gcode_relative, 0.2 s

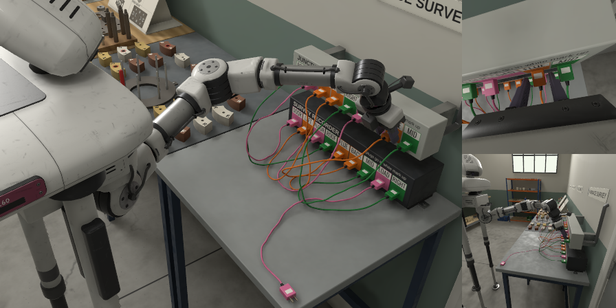R 885 -256 209, 49 -8 -87, -15 -99 0, 38. Base. Camera -122 -757 941, 54 58 -60, 73 -68 0

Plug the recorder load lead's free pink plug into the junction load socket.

G4 P0
